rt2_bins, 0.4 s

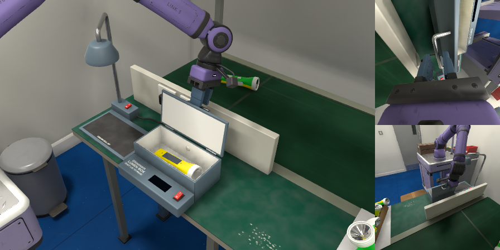R 869 -318 953, -34 0 -94, -94 -1 34, 24. Camera 230 -844 1529, 58 52 -63, 67 -75 -1

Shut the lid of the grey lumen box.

0 122 128 116 128 128 128 189
